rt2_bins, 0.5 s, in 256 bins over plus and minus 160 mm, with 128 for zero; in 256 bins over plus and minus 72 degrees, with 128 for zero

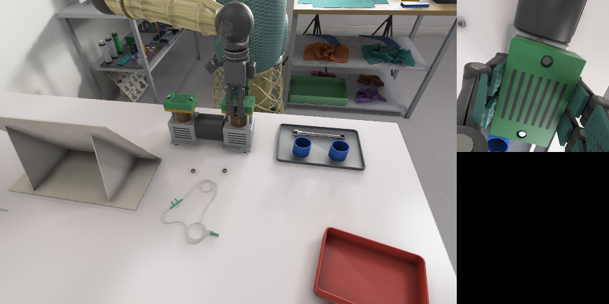R 754 38 153, 0 0 -100, -100 8 0, 58. Base. Camera 1398 124 603, -69 -14 -71, -14 99 -5

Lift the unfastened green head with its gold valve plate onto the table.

0 147 137 161 128 128 128 146 128 128 128
